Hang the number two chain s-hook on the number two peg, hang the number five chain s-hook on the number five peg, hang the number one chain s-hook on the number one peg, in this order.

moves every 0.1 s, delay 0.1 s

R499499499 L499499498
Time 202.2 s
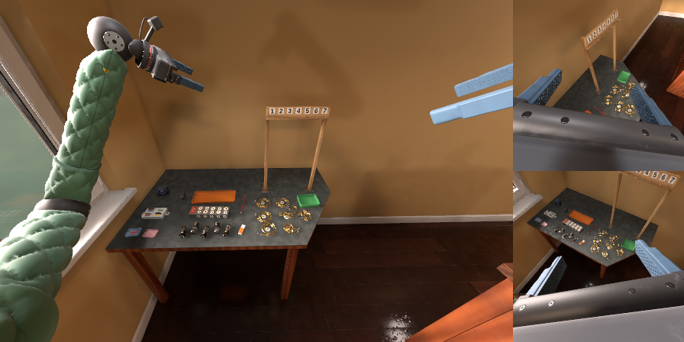C533 R578513321459558570576480561110e693561257 L452514412568545558547534419110e359593336

R499503506499501500500
R499509517498503500500
R497519530496506501500
R496528539495508501500 L499499500
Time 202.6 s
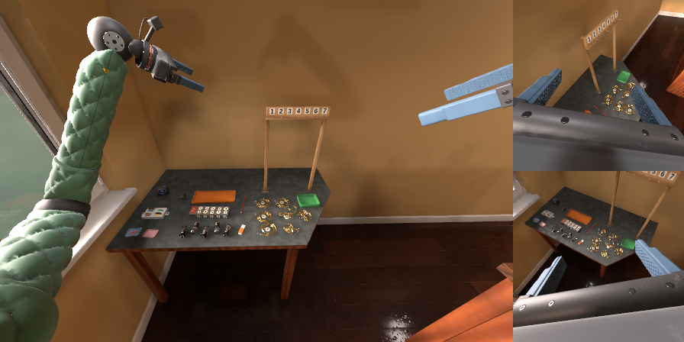C533 R578516327461559570578481559110e692562260 L452514412568545558547534419110e359593336

R493536540494510502500
R491541536493512502500
R490543531493514502500
R489545528493514502500
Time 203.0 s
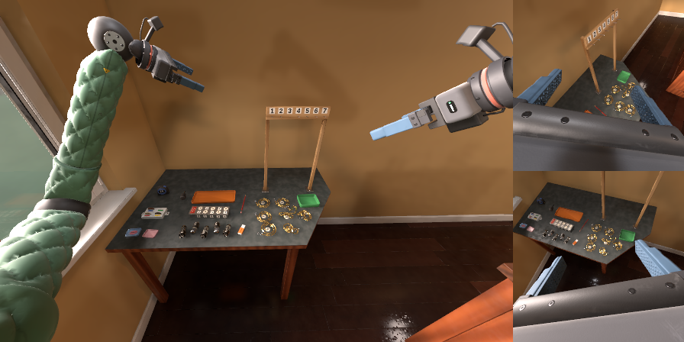C534 R575533343470566569587489548110e688568269 L452514412568545558547534419110e359592336

R489546526493514501500
R489547525493515501500
R489547524494516502500
R490547523494515502460
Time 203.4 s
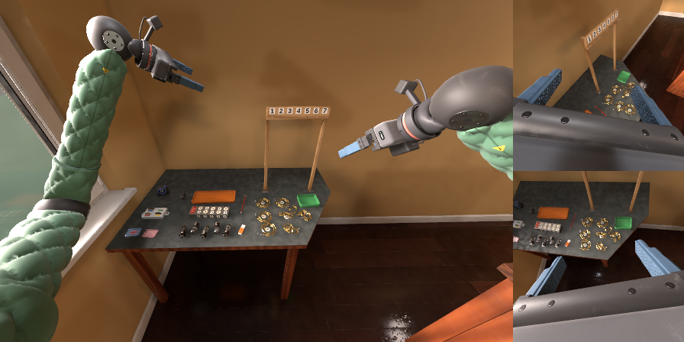C534 R570556357484573567596496526110e681579284 L452514412568545558547534419110e359592336

R490547519494515501460
R490546515495515501460
R490546512496516501460
R491548511496516501460
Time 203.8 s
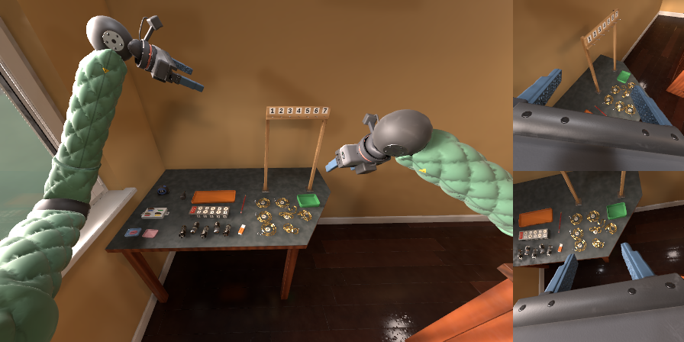C534 R567574363496577563600499508070e675587290 L452514411568545558547534419110e359592335

R491548512496516501460e483523515
R492548514496516501460e487510514
R492547517497516501478e487506515
R492548520498516500500e486504518
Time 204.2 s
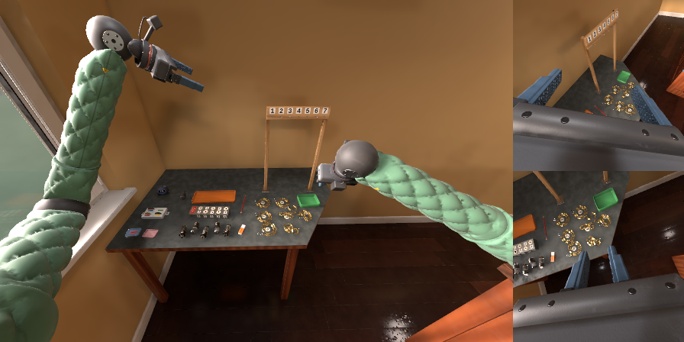C534 R563595370509581558599501484030e669595296 L452514411568545558547534419110e359592335

R492548522498516500500e483507519
R493547523498516500500e483504520
R493549523499516500500e483498522
R493549522499516500500e482497523
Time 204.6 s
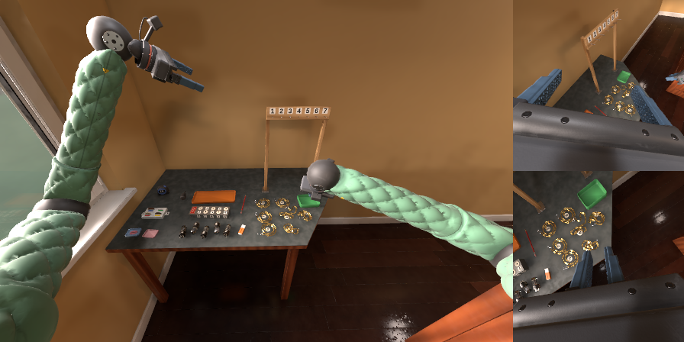C534 R560616380522583552592500461020e663597303 L452514411568545558547534419110e359592335

R493549521499516500500e480494525
R493548520500516500500e479492526
R494549520501516499500e477493527
R494549519501515499500e474498526
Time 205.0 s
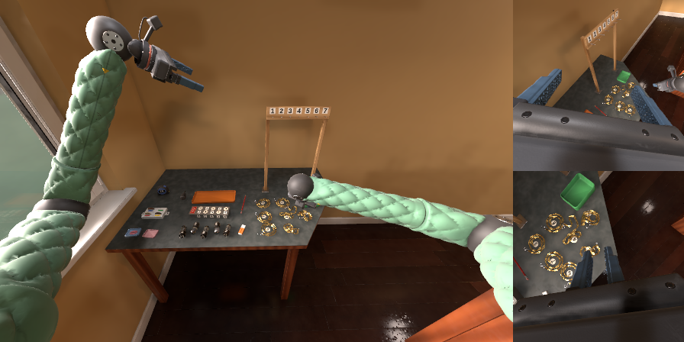C534 R557640390536582544578499438020e653593316 L452514411568545558547534419110e359592335

R494551518501516499500e470499527
R495551517501516499500e467506525
R496551515501516498500e466508524
R496552513502516498500e465512522
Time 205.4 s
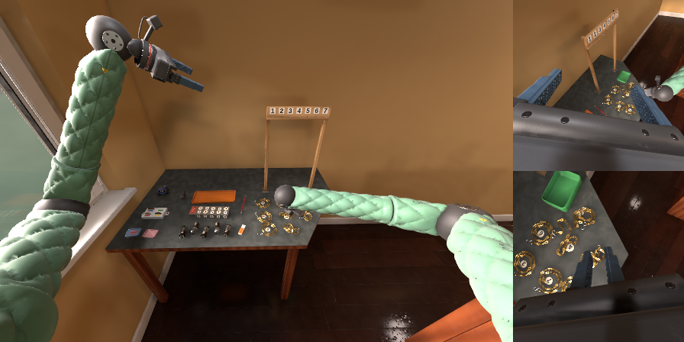C534 R555660397546581536564498423020e644593323 L452514411568545558547534419110e359592335

R496549511503515498500e465509521
R497550507503514498500e465517516
R499539504503511498500e472521509
R500528500502508498500
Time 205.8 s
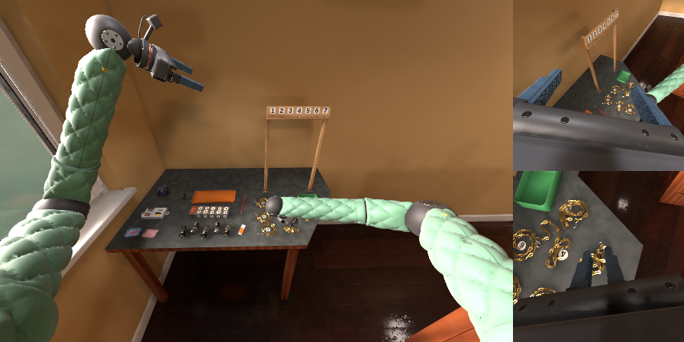C534 R554682402556578528545499411020e631597331 L452514411568545558547534419110e360592335

R501514499501504499500
R501505499
hold
hold
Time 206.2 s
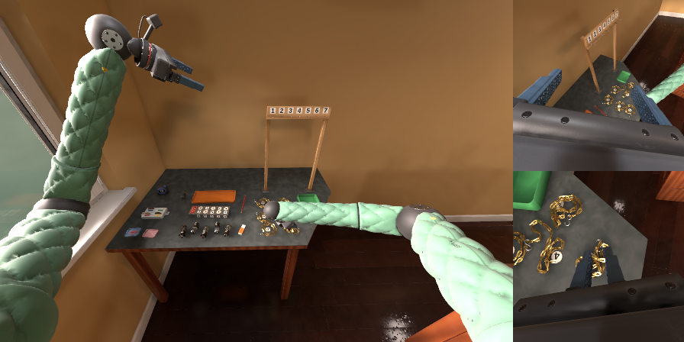C534 R554688402559577526540500409020e627602332 L453514411568545558547534419110e360592335

hold
hold
R501498498
R502497498
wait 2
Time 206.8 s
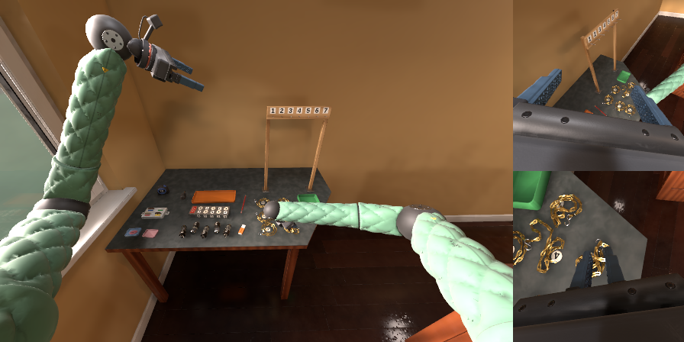C534 R554687402559577526541500409020e627602332 L453514411568545558547534419110e360592335

R502500499
R509504502
R517509507
R523513510500499500500
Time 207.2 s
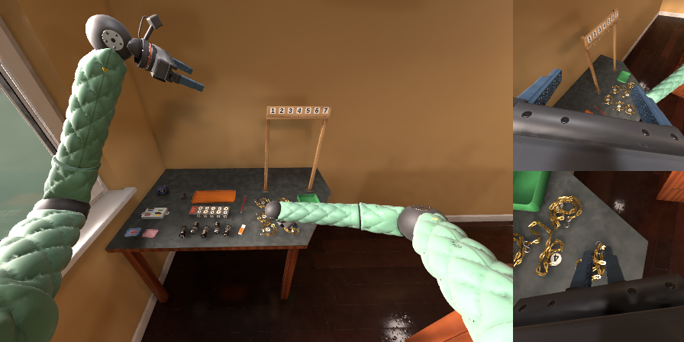C534 R556689403559577526541500409020e628602331 L453514411568545558547534419110e360592335

R524515510
R519516507
R511515504500499501500
R505514501
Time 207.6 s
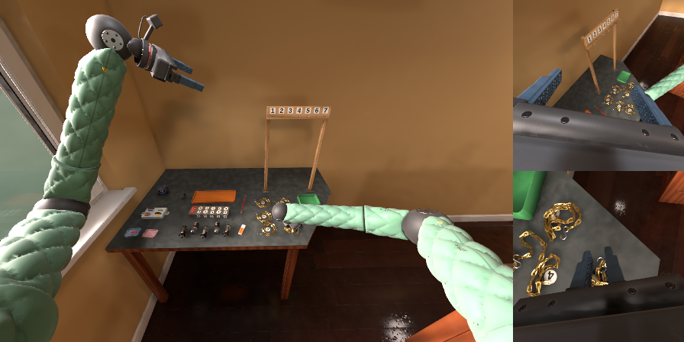C534 R564696407558577526541499409020e630604329 L452514411568545558547534419110e359592335

R502512499
R498508497
R497505498
R498502498
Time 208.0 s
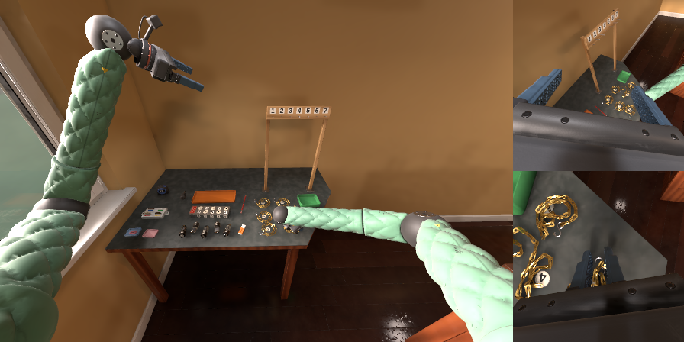C534 R564700407558577526542500409020e630606328 L452514411568545558547534419110e359592335

hold
hold
R501498499501500500480
hold
R501499499
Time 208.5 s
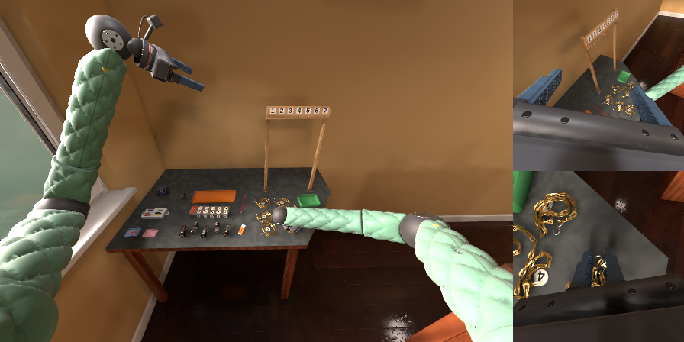C534 R564701407558577527542500409020e629607328 L452514411568545558547534419110e359592335

hold
hold
hold
R504498501
R507497502
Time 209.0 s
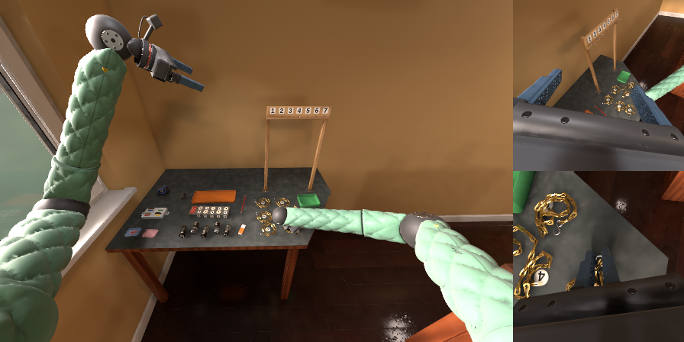C534 R565701407558577527542500409012e630607328 L452514411568545558547534419110e360592335

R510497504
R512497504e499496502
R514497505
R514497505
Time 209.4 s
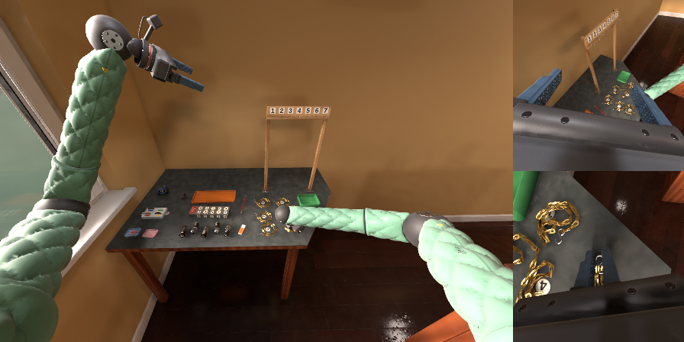C534 R568701409558577527542500409012e631606328 L452514411568545558547534419110e359592335

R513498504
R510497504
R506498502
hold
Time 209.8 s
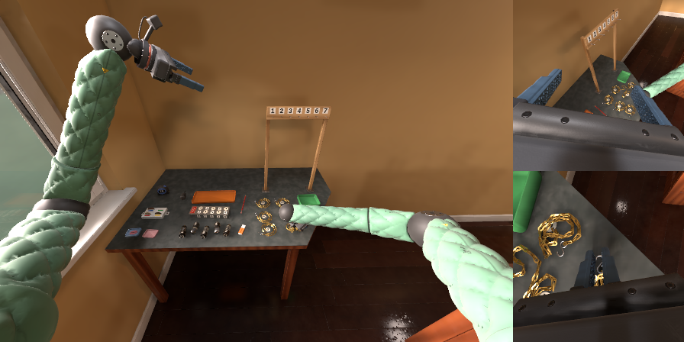C534 R573700411558577527542500409012e633604327 L452514411568545558547534419110e359592335

hold
hold
R500491499
R500482499
R499468499500499500500
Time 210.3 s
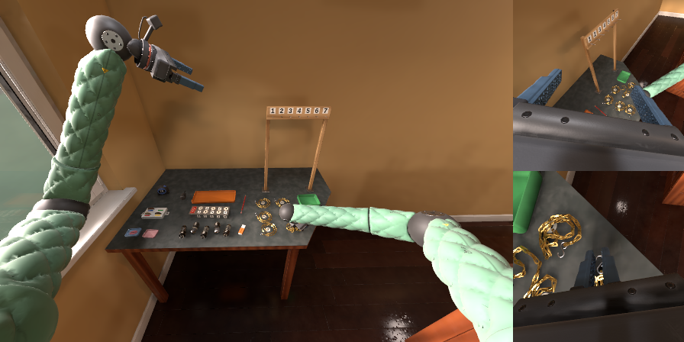C534 R573699411558577527542500409012e634604327 L452514411568545558547534419110e359592335

R497457498501497500500
R494448499502494500500e508477504
R491447498503492499500e507474505
R489444499504491499500e507472505
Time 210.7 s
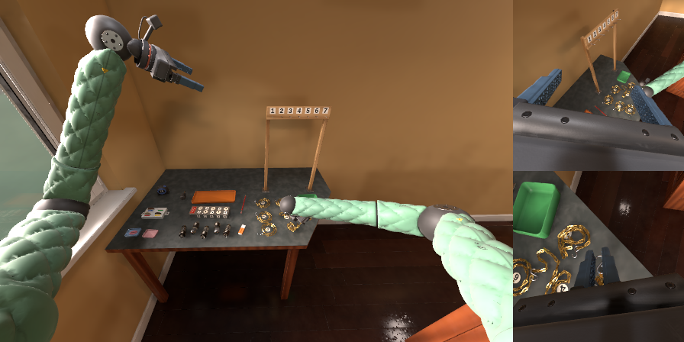C534 R571680411556576532548502412012e640592327 L452514411568545558547534419110e359592335

R489446498504491499500
R488447498504490499500
R488446498504490499500
R488445498505490499500e504474503
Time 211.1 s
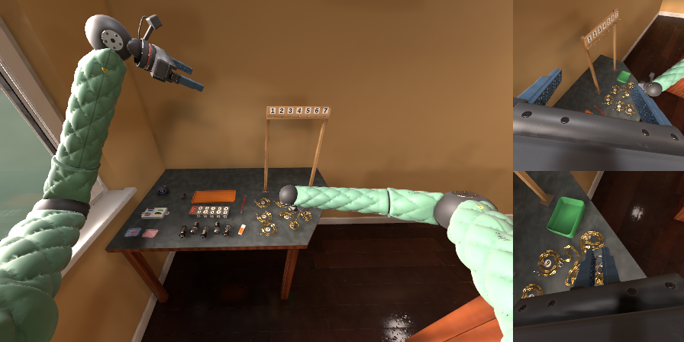C534 R565657411551573545560506420012e645581327 L452514411568545558547534419110e359592335

R489446498505491499500e503474503
R490444499505490498500e503475502
R491444499505490498500e505475500
R494445498505490498500e505473499
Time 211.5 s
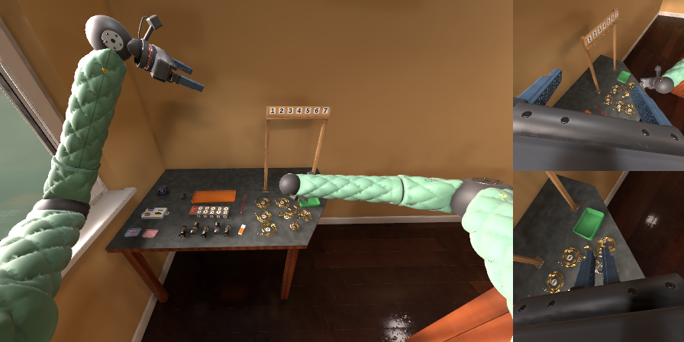C534 R560634410546568557571510430012e648569326 L452514411568545558547534419110e359592335

R496445498505491498500e507474497
R499445499505491498500e508475495
R500445499505490498500e509476493
R500445499505490498500e509476492 Le503502502
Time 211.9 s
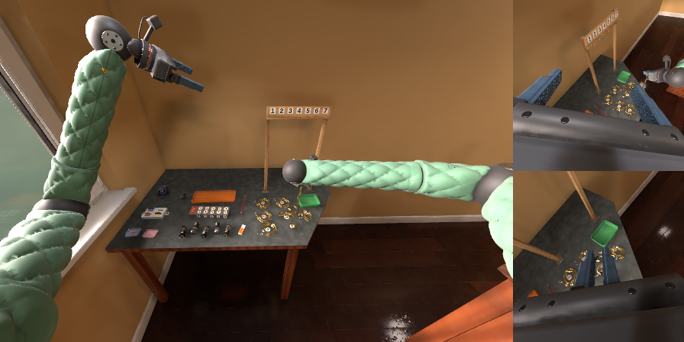C534 R559612410539563567580512442012e653557323 L452514411568545558547534419110e359592335

R501446499505491497500e509477492
R500445499506491497500e507476492
R500444501506491497500e506476492
R498445505506491497500e504480494
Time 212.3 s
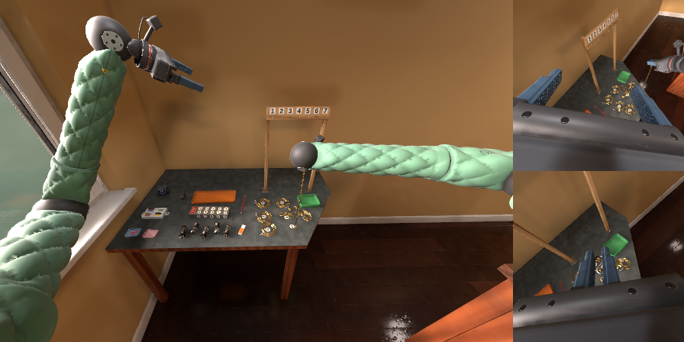C534 R558588411532555577588513455012e657545319 L452513411568545558547534419110e359592335

R496446512506491497500e499480498
R492455521506491497500e495485503
R489464530506491497500e490490508
R486477538507492497500e485497514
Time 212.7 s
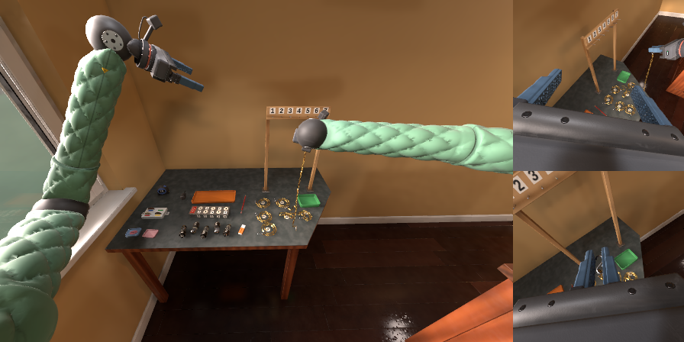C534 R555569418523548585594512467012e656538319 L452514411568545558547534419110e359592335

R484489543507492497500e481502518
R484496545507491496500e480507519
R483498546507491496500e479510520
R484499544507492497500e478510520
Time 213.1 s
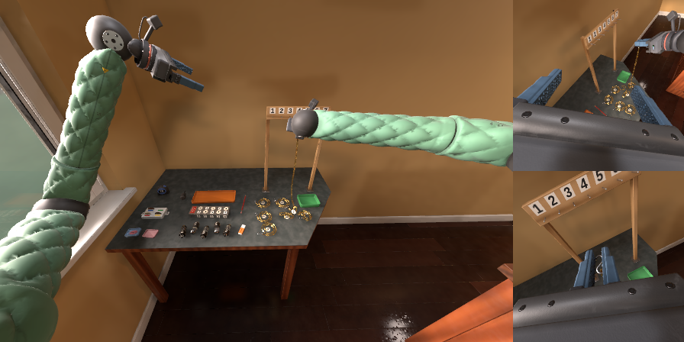C534 R549564434516540590597509478012e651537323 L452514411568545558547534419110e359592335

R484499544507492497500e477511520
R484500544508492496500e476512520
R485500542508492496500e476512519
R486499536507492496500e478511517
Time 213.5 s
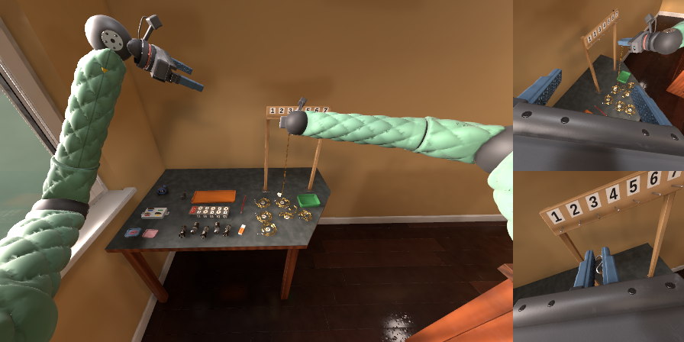C534 R542564454508530595599505490012e643540330 L452514411568545558547534419110e359592335

R489500528507493497500e482507513
R492500518506495498500e482487510
R497499510503497499500e481468507
R500497503501499499500e485474505
